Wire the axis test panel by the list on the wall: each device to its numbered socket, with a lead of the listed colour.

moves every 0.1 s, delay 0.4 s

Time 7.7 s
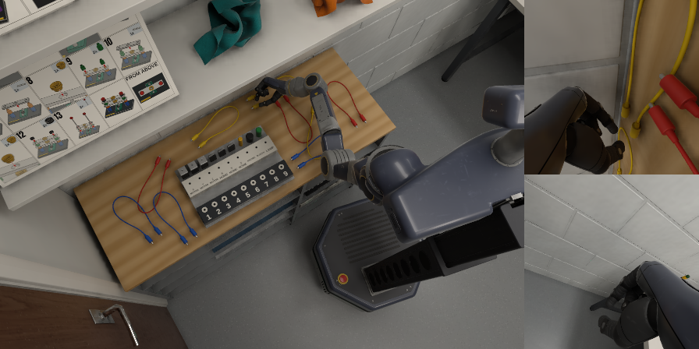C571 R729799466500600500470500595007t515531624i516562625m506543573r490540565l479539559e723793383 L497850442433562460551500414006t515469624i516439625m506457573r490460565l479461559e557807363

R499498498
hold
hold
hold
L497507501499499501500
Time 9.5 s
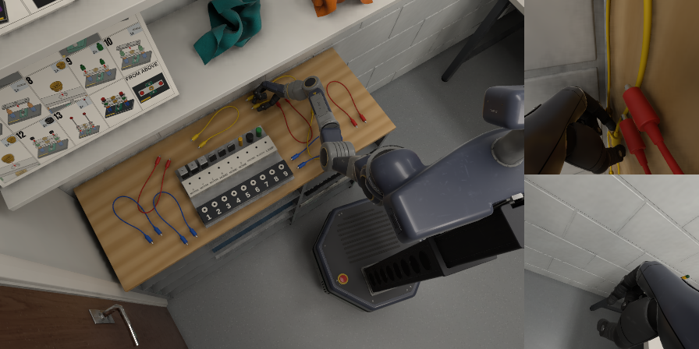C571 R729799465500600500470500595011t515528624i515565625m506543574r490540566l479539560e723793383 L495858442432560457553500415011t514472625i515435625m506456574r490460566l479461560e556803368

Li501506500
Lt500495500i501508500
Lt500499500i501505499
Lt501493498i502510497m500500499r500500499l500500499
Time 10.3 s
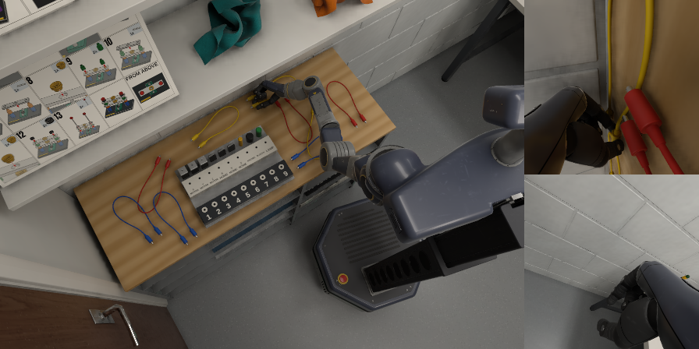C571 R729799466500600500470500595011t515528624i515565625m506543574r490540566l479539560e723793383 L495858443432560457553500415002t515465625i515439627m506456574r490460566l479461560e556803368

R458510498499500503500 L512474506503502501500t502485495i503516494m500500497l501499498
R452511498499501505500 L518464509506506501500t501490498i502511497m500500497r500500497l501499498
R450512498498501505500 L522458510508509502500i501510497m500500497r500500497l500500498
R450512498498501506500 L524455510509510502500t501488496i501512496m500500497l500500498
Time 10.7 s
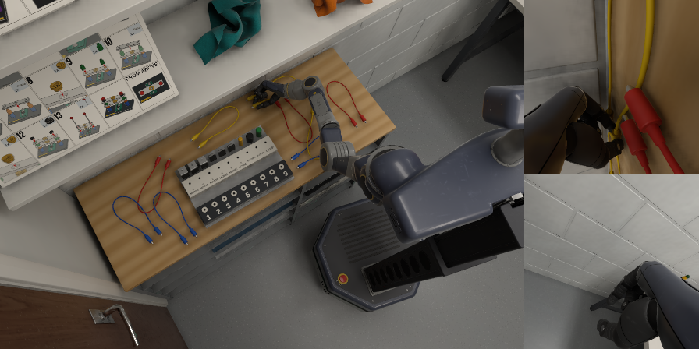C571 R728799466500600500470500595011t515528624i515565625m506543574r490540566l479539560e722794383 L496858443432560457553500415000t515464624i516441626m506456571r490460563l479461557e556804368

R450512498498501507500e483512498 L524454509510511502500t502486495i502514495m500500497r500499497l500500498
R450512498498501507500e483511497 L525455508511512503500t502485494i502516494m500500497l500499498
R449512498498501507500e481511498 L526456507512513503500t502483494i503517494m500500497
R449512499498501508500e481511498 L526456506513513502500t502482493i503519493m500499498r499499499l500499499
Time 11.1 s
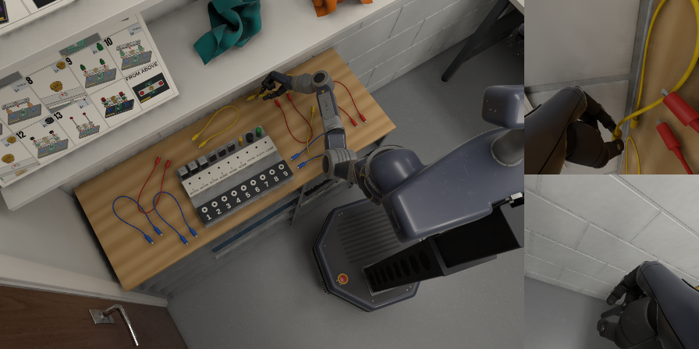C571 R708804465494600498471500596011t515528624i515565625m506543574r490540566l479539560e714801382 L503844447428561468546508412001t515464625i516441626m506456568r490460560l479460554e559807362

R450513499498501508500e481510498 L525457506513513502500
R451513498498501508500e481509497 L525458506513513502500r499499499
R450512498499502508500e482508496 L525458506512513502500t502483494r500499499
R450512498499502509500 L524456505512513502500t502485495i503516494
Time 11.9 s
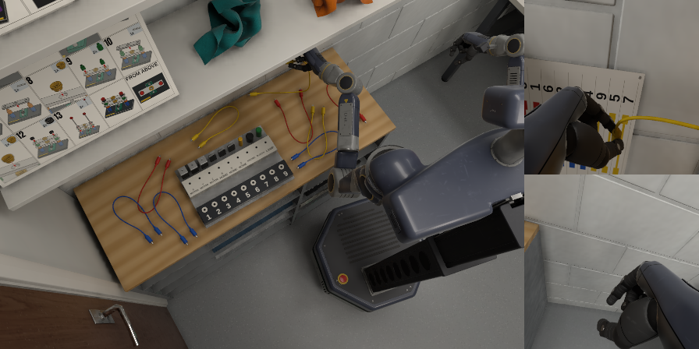C571 R663816465472596493474500597011t515528624i515565625m506543574r490540566l479539560e698810380 L525806456421559519510542410001t515464624i516441626m506455563r490458556l478458551e563813349

R450513499499502508500 L505460500508508500500
R451513498499502509500 L501467499505506500500t502491497
R451514497499501509500e493501503 L500474498503503500500
R451513498499501508500 L499481498
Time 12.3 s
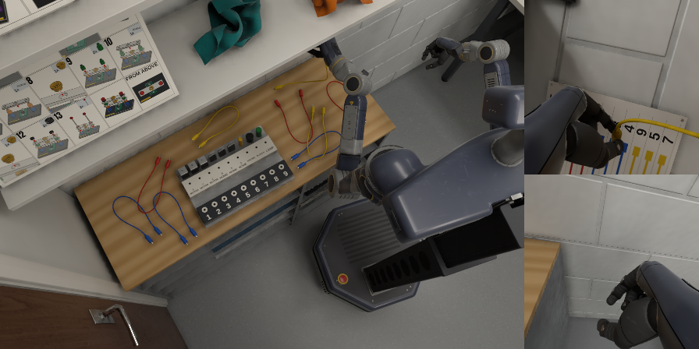C571 R641821464459591490476500597011t515528624i515565625m506543574r490540566l479539560e691812379 L536786460427552543493558419002t515465624i516441626m507455562r490457556l478458550e563813349

R451513499499502508500 L500487499
R451513499499502508500
R451513498499502507500
R451513498500501507500
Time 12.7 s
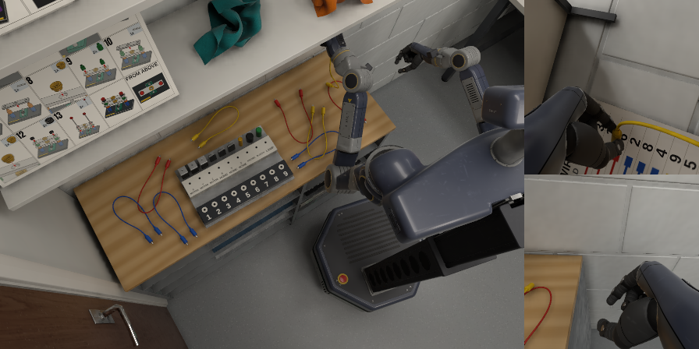C571 R619827464448584489478500598011t515528624i515565625m506543574r490540566l479539560e686813379 L537771460431548554486564425002t515465624i516440626m507455563r490457556l478458551e560812353

R451515498500501507500
R453516498500502506500
R457517496500502505500
R464517495500501503500
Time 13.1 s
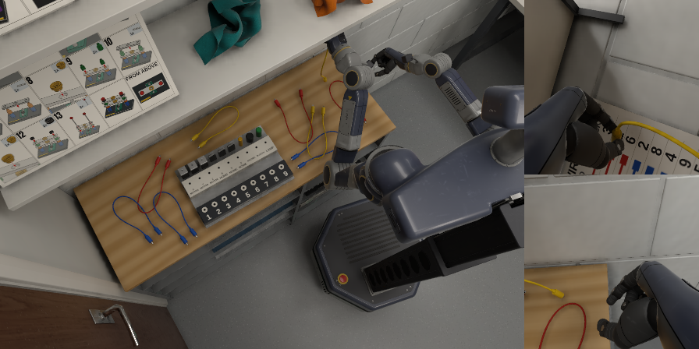C571 R597833464438578488480500598011t515528624i515565625m506543574r490540566l479539560e682812384 L537768460431548554486564425002t515465624i516441626m507455563r490457556l478458551e559811355

R477513496
R491505498
R499500500
R501499500500500501500
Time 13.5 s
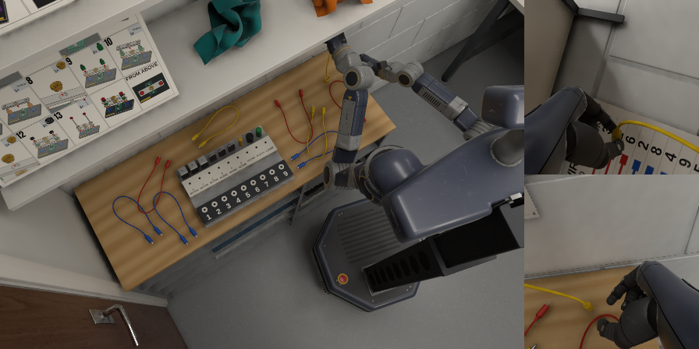C571 R576840462432572488481499598011t515528624i515565625m506543574r490540566l479539560e675810391 L537768460431548554486564425002t515465624i516441626m507455563r490457556l478458551e559811355

hold
L500499499
hold
hold
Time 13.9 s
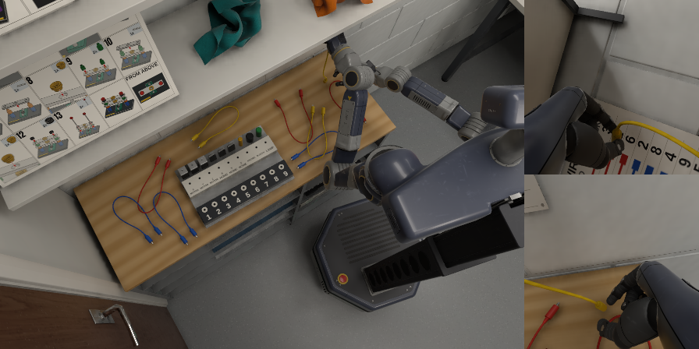C571 R569844461431571488482499598011t515528624i515565625m506543574r490540566l479539560e672810393 L537768460431548554486564425002t515465624i516441626m507455563r490457556l478458551e559811355

hold
R502500500e502498504 L501499499
hold
L501499499
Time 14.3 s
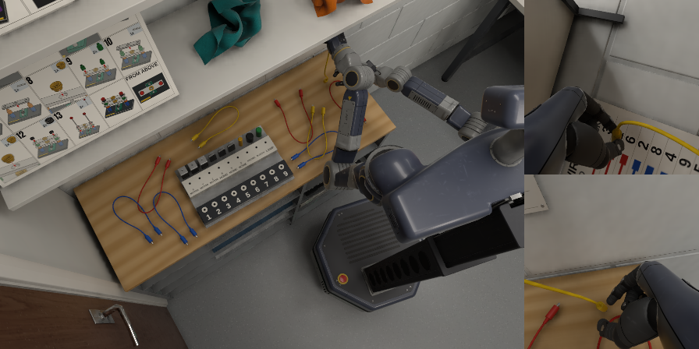C571 R569844461431571488482499598011t515528624i515565625m506543574r490540566l479539560e672810393 L537768460431548554486564425002t515465624i516441626m507455563r490457556l478458551e559811355

hold
L501499498
hold
R501499499
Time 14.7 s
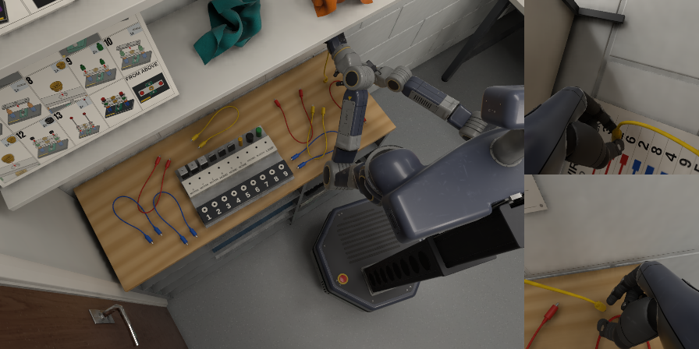C571 R570844462431571488482499598011t515528624i515565625m506543574r490540566l479539560e672809393 L537768460431548554486564425002t515465624i516441626m507455563r490457556l478458551e559811355

hold
R499503502504501499500 Lt500490497l501500500
R497510505510501498500
R495513506515501498500
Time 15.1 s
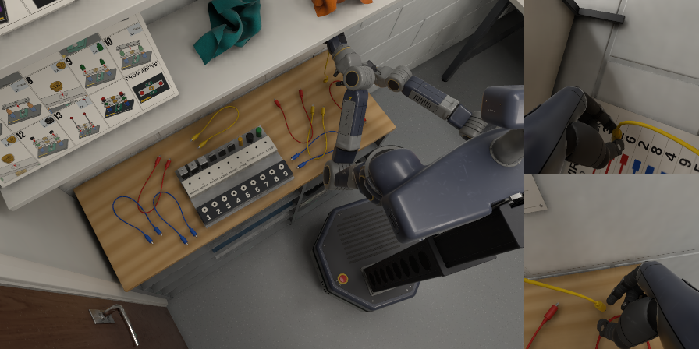C571 R570844462431571488482499598011t515528624i515565625m506543574r490540566l479539560e672809393 L537768460431548554486564425002t516465624i516441626m507455563r490457556l478458551e559811355

R494512505516501499500
R491510502514501499500
R487507499512501499500
R487506497509501499500
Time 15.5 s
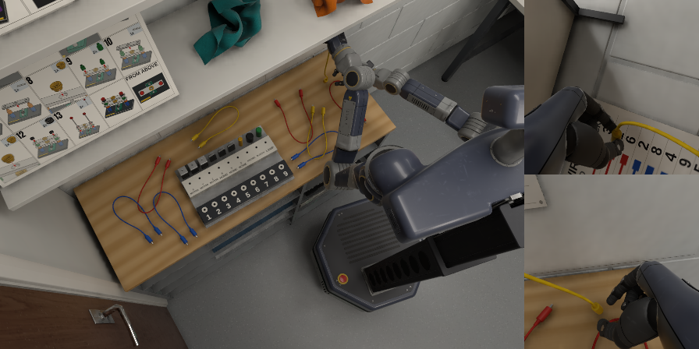C571 R569847464432573495483490598011t515528624i515565625m506543574r490540566l479539560e671810392 L537768460431548554486564425002t515464624i516440626m507455563r490457556l478458551e559811355

R489505497
R493502499
hold
hold
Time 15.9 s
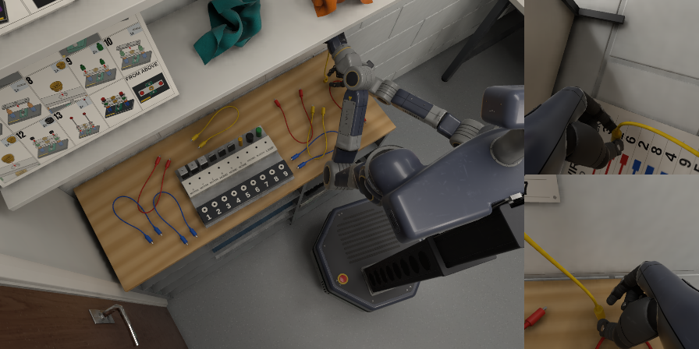C571 R564851465433574511483471594011t515528624i515565625m506543574r490540566l479539560e665811387 L537768460431548554486564425002t515464624i516440626m507455563r490457556l478458551e559811355

hold
hold
Rt500506500i500495500
hold
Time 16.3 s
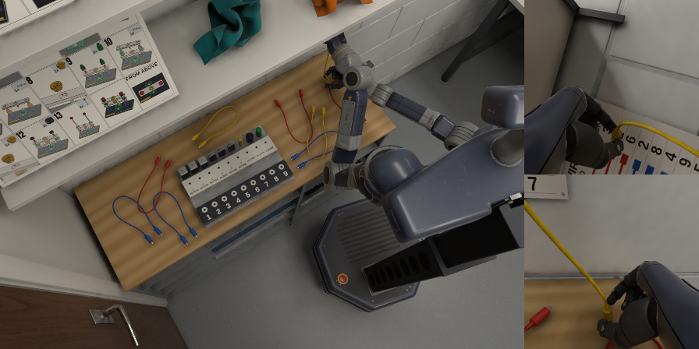C571 R561853465434574512483469594011t515528624i515565625m506543574r490540566l479539560e660812385 L537768460431548554486564425002t515464624i516440626m507455563r490457556l478458551e559811355

Ri500495500
Rt500505500i501495500
Ri501495500
Rt500503499i500496499
Rt501509496i501491496m500500498r500500498l500500498
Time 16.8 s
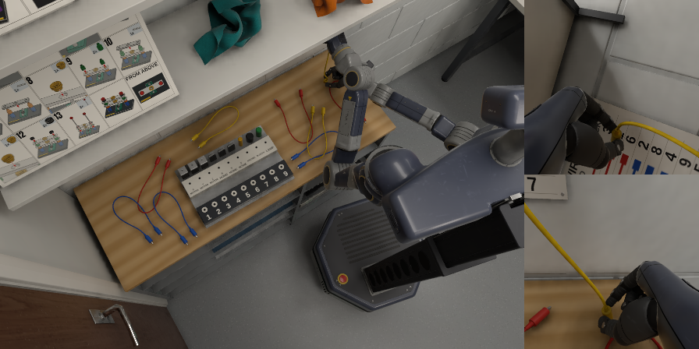C571 R562852465434574512483469594005t515533624i515561625m506543574r490540566l479539560e660812385 L537768460431548554486564425002t515464624i516440626m507455563r490457556l478458551e559811355

Rt502515494i503485494m500500497r500500497l501500497
Rt502517494i503484494m500500497
Rm500500497r500500497l501501497
Rm500500497r500500497
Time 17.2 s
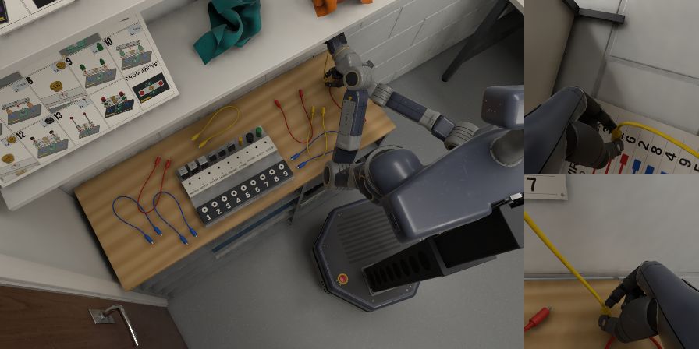C571 R562852465434574513483469594003t515534625i516559626m506543574r490540566l479539560e660812385 L537768460431548554486564425002t515464624i516440626m507455563r490457556l478458551e559811355

Ri502484494m500500497l500500498
Rm500500497r500500497l500500498 Lt502490498
R500498499 L498502495500500499500
R501492499m500500497r500501497l500501498 L489512484499499497500
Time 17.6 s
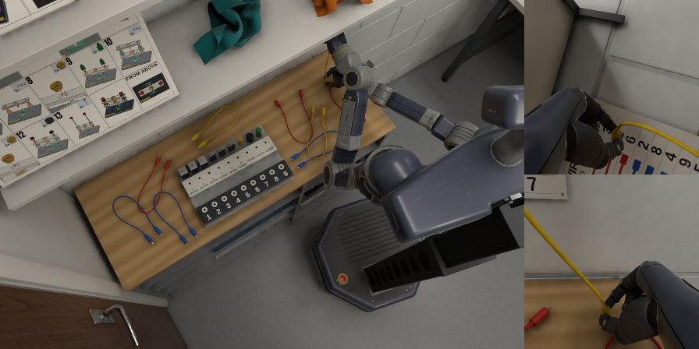C571 R562852465434574512483469594001t515535624i516558625m506544570r490540562l479540556e660812385 L537768460431548554486564425002t515464624i516440626m507455563r490457556l478458551e559811355

R501486499 L480520472497498493500
R500482499499498500500m500500497l500501498 L475525466495497488500
R500478500498497501500r499501499 L474525466494495485500
R501474501498495501500 L475524468494495483500
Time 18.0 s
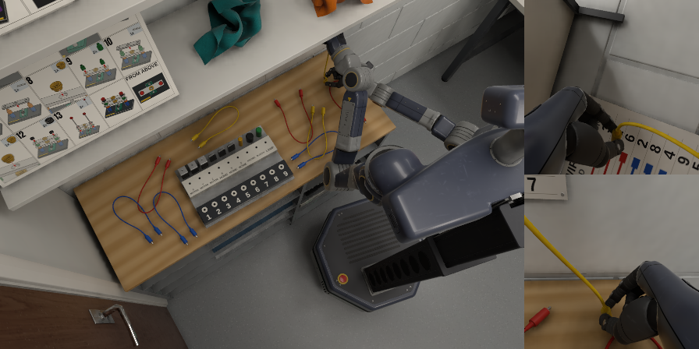C571 R562852465434574512483469594001t515535624i516558625m506544567r490540559l479540554e660812385 L536769459431549554487564425002t515464625i515440626m507455563r490457556l478458551e560811354

R499473498497494500500m500501498r499501499l500501499 L478523470495495482500t502489496i502511497
R494474491496493500500e511491521 L479522471496495482500t502490496i502510497
R489477483496491500500e507491519 L479521472496495482500
R486481480496491500500r500501499e503492516 L479520473496495482500t501491497i501510497
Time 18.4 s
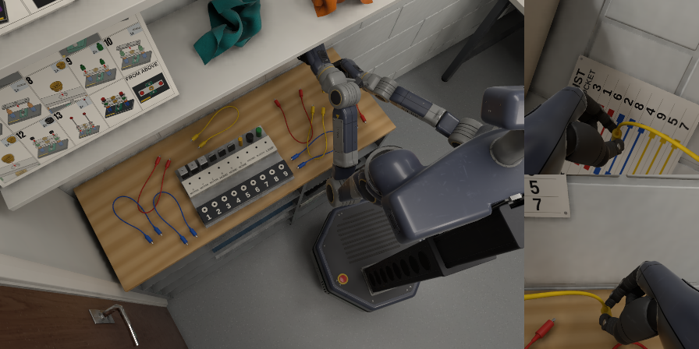C571 R562844465433573509481471594001t515535624i516558625m506544564r490541557l478541551e663811388 L525780444439565546503560420002t515464625i515440626m507455563r490457556l478458551e562814344

R484484478496491500500 L479519474497495482500
R484486477495490500500 L479519475498495482500
R484486477495490500500 L480520475498495482500
R484486477495490499500 L480520474498496482500
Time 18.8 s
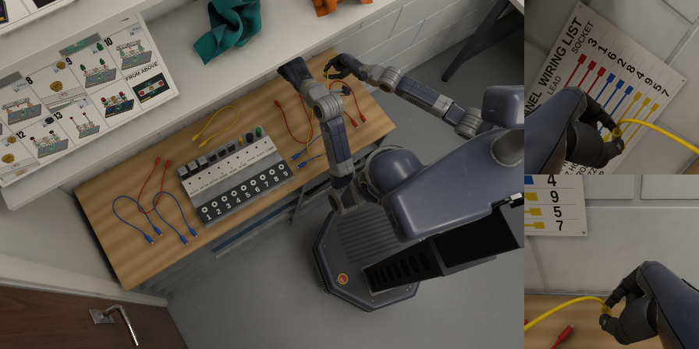C571 R558833460432574498470476592001t515535624i516558625m506545562r490542556l478542551e668808396 L516791432456582538524551417002t516464624i516440626m507455563r490457556l478458551e563815339

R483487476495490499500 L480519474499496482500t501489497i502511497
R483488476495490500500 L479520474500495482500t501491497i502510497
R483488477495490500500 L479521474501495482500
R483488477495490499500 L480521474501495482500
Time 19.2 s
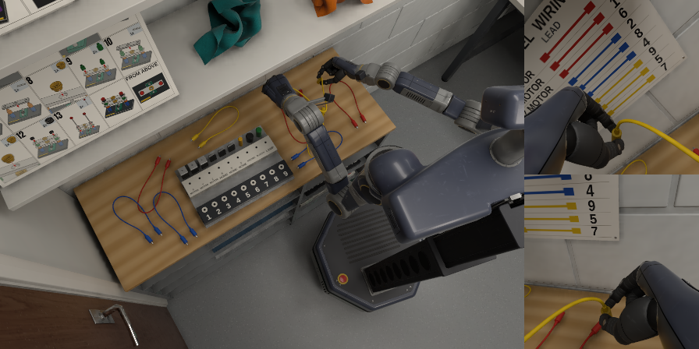C571 R551827450434573483457482589001t515535624i516558625m506545562r490543556l478542551e667805402 L508800421478592533543539418002t516464624i515440626m507455563r490457556l478458551e563816337

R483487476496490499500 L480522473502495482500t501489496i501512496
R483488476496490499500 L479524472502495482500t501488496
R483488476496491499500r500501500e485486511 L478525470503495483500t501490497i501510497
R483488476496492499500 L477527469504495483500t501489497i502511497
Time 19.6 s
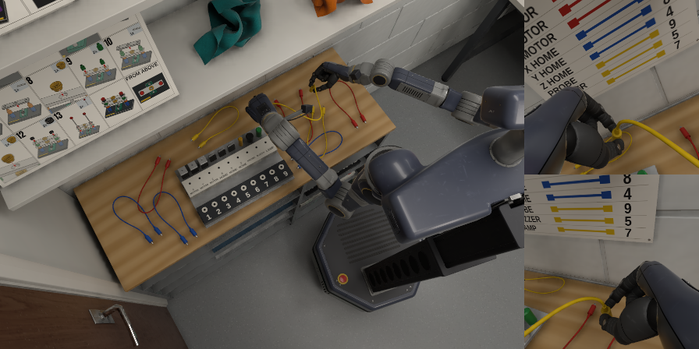C571 R543822440439572468444489582001t515535624i516558625m506545562r490543556l478542551e664800407 L500810410502595532557526422002t515464624i516440626m507455563r490457556l478458551e562816337

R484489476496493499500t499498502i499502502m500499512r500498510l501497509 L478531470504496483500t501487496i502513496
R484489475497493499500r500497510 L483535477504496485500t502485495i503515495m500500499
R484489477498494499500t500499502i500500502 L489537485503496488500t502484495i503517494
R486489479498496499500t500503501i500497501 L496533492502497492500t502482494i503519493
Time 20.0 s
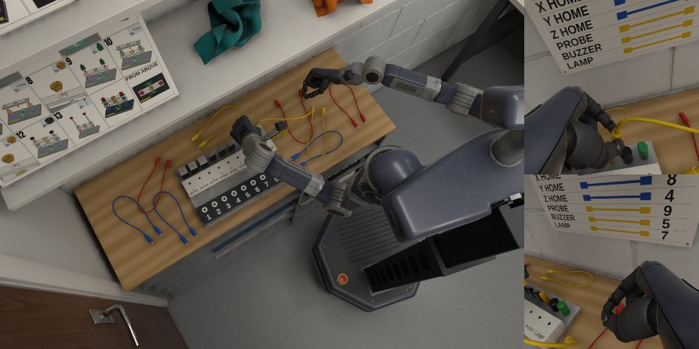C571 R535817429445571455433495574000t516541622i517552623m506545562r490543556l478542551e658795412 L491820398524589537568512427002t515464624i515440626m507455563r490457556l478458551e559815337

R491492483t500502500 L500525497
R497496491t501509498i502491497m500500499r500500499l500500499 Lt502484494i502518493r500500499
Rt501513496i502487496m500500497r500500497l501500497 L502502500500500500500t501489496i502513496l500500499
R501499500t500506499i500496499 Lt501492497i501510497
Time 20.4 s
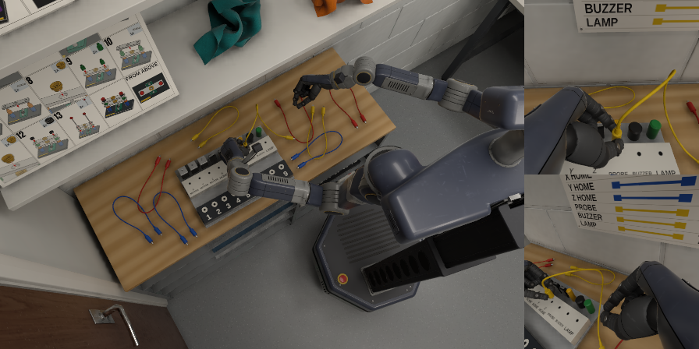C571 R528813418452570447426500567000t515539624i516554626m506544574r490540566l479539559e650791413 L484836389541580544573501432001t515463624i516440626m507455563r490457556l478458551e555814337

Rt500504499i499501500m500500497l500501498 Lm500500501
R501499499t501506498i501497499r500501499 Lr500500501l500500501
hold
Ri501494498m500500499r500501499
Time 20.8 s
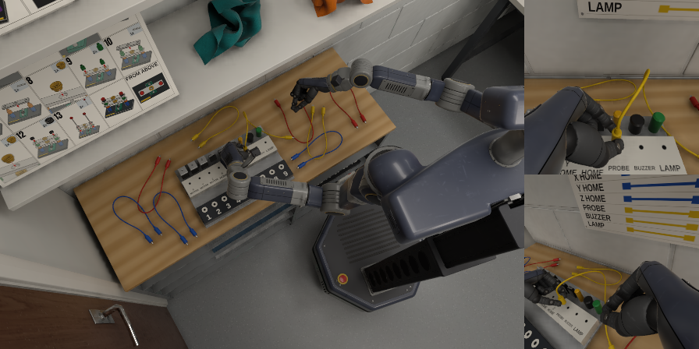C571 R526812415452569446426500567000t515540625i517550625m506544572r490540564l479539558e647790413 L484840389542579545573500432001t515464624i515440626m507455562r490457556l478458551e556814337

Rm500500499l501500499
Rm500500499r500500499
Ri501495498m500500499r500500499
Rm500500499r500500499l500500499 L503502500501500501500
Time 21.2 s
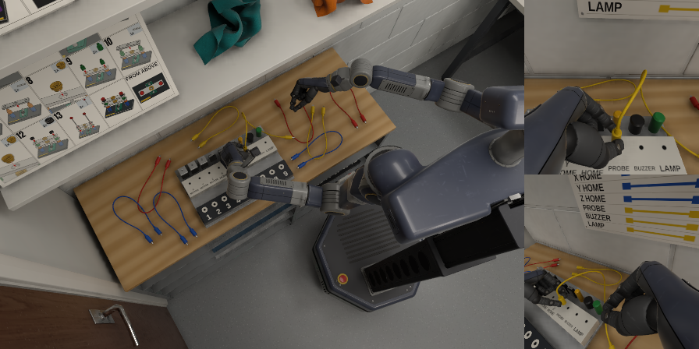C571 R526812415452569446426500567000t515542625i517553626m506544570r490541562l478540556e647789413 L484840389542579545573500432002t515464624i515440626m507455563r490457557l478458551e556814337

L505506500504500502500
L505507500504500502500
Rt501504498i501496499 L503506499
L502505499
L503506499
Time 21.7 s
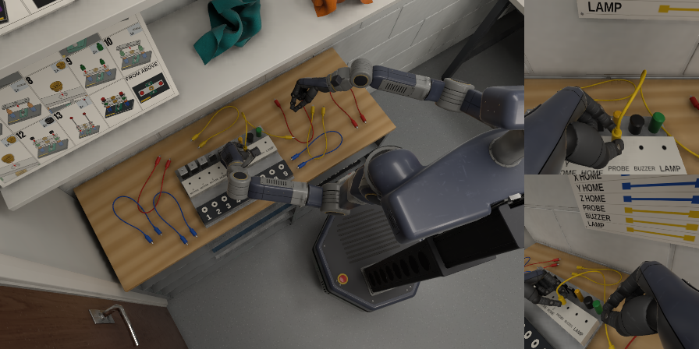C571 R526812415452569446426500567000t514541625i517552626m506544569r490541561l479540555e647790413 L485841390541579545573500432002t515464624i515440626m507455563r490457557l478458551e556815337

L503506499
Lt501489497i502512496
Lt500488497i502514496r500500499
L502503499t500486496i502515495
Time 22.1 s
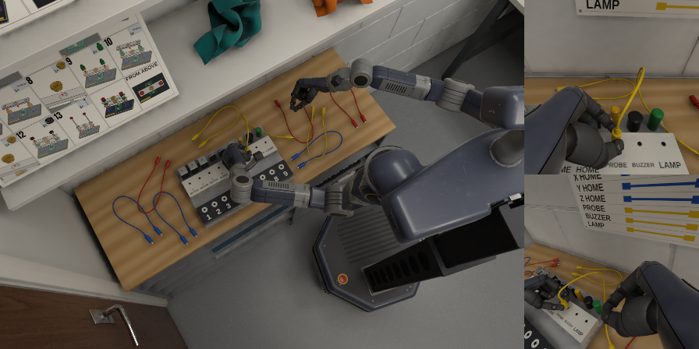C571 R526812415452569446426500567000t515542624i517553626m506544568r490541561l479540555e647790413 L486844390540578548573504432002t515464624i515440626m507455563r490457557l478458551e558815336

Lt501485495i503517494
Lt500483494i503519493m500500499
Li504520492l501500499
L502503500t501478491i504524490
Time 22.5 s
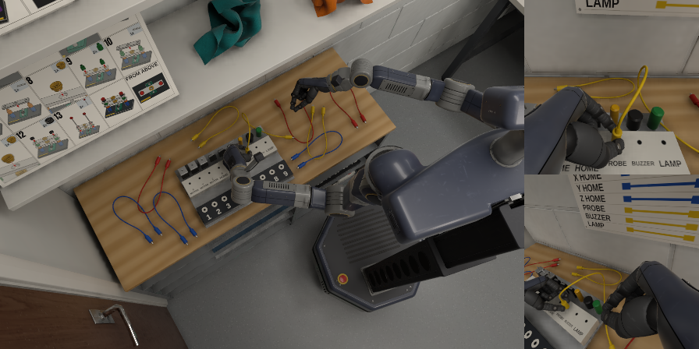C571 R526812415452569446426500567000t515541624i517552626m506544568r490541561l479540555e647789413 L486845390540578548573505432001t516464624i515440626m507455563r490457557l478458551e559815336

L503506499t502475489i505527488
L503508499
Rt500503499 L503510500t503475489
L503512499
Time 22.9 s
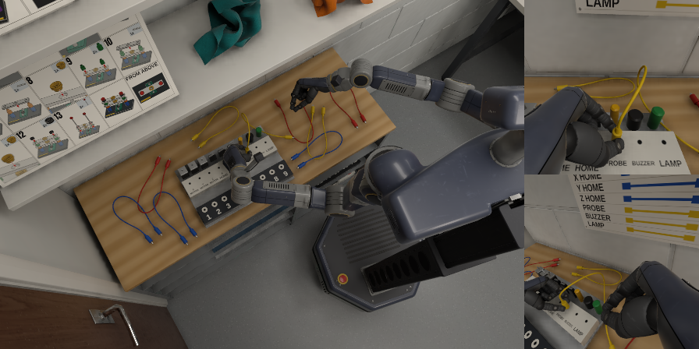C571 R526812415452569446426500567000t515541624i517552626m506544568r490541561l479540555e647789413 L486845390540578548573505432001t516463624i516440626m507455563r490457556l478458551e559815336

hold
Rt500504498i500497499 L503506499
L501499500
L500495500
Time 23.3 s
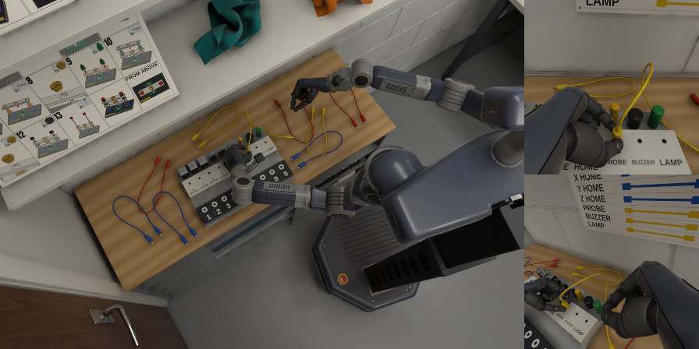C571 R526811415452569446426500567000t515541624i517552626m506544568r490541561l479540555e647789413 L486846390539578549574505432000t515462624i516440626m507455562r490457556l478458551e559815336

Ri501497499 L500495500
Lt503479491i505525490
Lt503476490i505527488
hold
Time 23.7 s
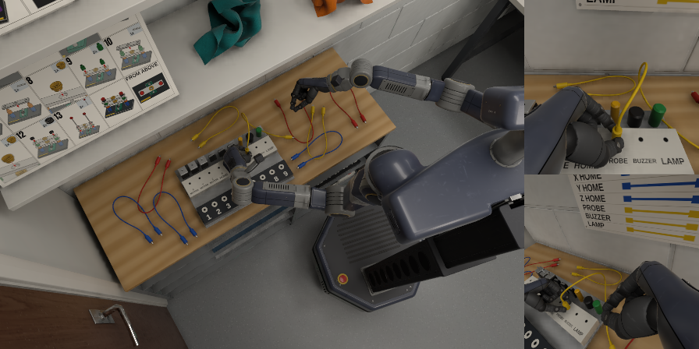C571 R526812415452569446426500567000t514541624i517552626m506544568r490541561l479540555e647789413 L486847390540578548573504432000t516462624i516440626m507455562r490457556l478458551e559815336

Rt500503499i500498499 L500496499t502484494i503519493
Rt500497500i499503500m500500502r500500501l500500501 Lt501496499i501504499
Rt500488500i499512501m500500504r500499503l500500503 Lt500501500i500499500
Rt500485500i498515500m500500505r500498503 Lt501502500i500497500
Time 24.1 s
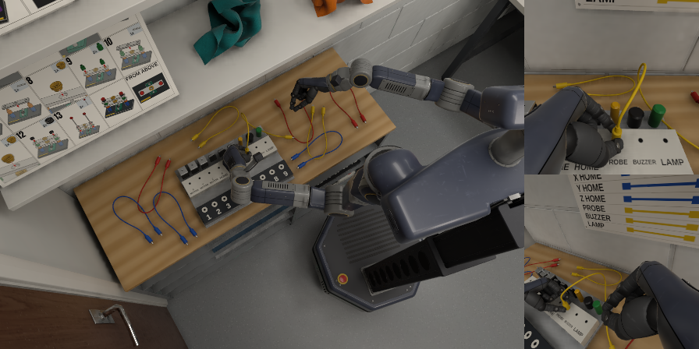C571 R526812415452569446426500567000t514541623i518552626m506544568r490541561l479540555e647790413 L486847390540578548573504432000t515463624i515440626m507455562r490457556l478458551e559815336

Rm500500504r500499503 Lt500502500i499496500
Rr500500502l500500502 Lt501504499i499495499m500500501r500500501l500500501
Rt500499501i499502500 Lt500506500m500501505r500502504l500501503
Rr500501501 Lm500503506r500501504l501503504
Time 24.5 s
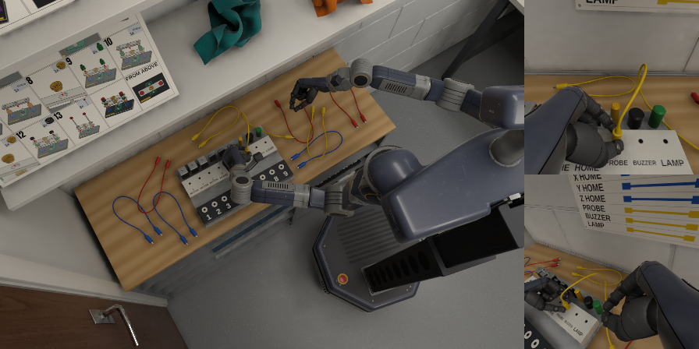C571 R526812415452569446426500567000t514538623i517556626m506544570r490541562l478540556e647790413 L485846390540578548573504432003t514465625i516439626m507455562r490457556l478458551e559815336

Rl501499501 Lm500500506r500502506l500501504
Rt501501500 Li500501500m500500503r500501505l500501502
R502498501 L502496499m500500502r500500504l500500502
R506497505 L502486500m499500502r500500502
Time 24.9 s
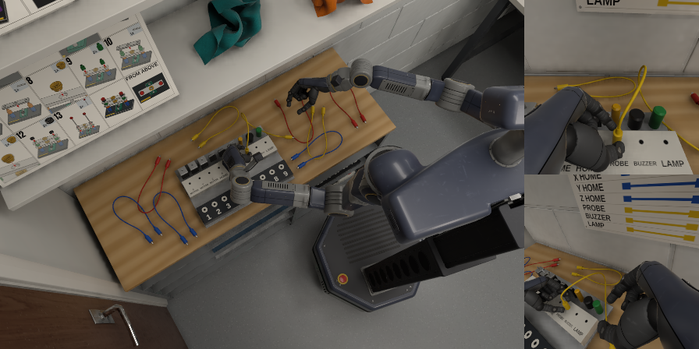C571 R526812415452569446426500567015t514526624i516568626m506544574r490540565l478540559e647790413 L485846390540578548573504432009t515469624i515434626m507455564r490458557l478459552e558815336

R511495510 L501474500r500500502l500500502
R515494514 L502461500m500500502
R517493515t500501500 L508455500m500500502l500500502
R517491512 L522457500m500500502r500500501
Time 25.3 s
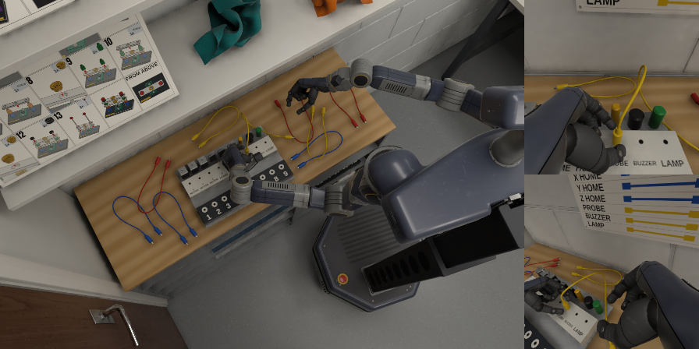C571 R526811415452569446426500567014t515527624i515568626m506544574r490540566l479539560e647789413 L485845390540578548573504432012t515472624i515434625m507457569r490459564l478461556e559815336

R514492503 L535461501m500500502
R504496485 L542465501m500500502l501500501
R494500471 L544468501m500499502
R488501465 L544470501
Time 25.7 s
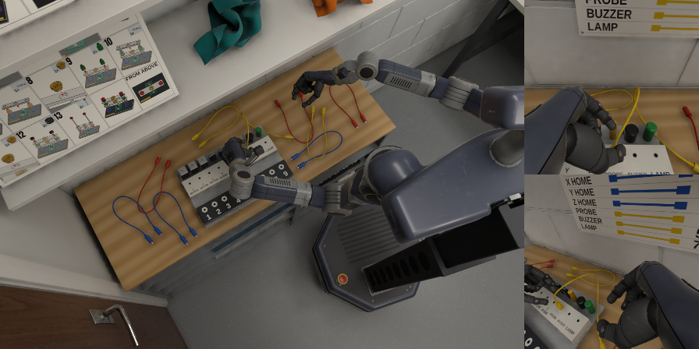C571 R531809421452569446426500567014t515527624i515568626m506544574r490540566l479539560e651790414 L487830390540578548574504432011t515472624i515434626m506457571r490459565l478461558e557815337

R490502471e492501496 L538475501
R495501484 L522486501
L508495500
L502499500
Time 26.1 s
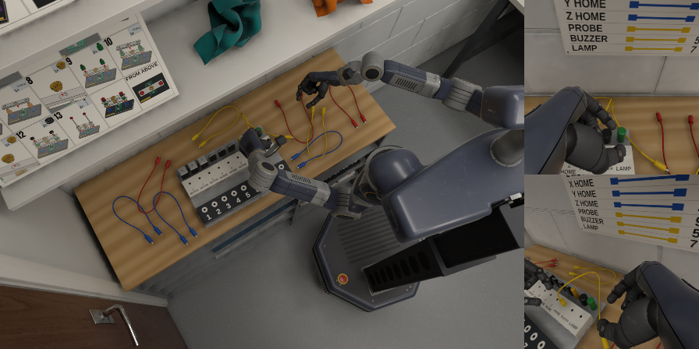C571 R533808417452569446426500567013t515528624i515568626m506544574r490540566l479539560e653791413 L503815391539579548574504433011t515472624i515434626m506457574r490459566l479461559e566816334

hold
hold
R502499498
hold
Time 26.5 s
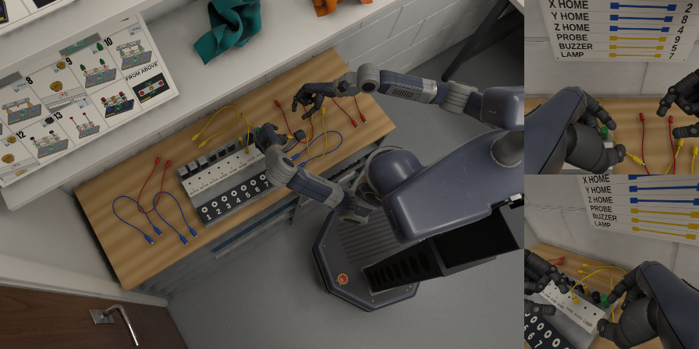C571 R530808409452569446426500567013t515528624i515568626m506544574r490540566l479539560e651792412 L513808391540578548574504432012t515472624i515434625m506456574r490459566l479461559e570817331

hold
hold
B500501501
B499507503
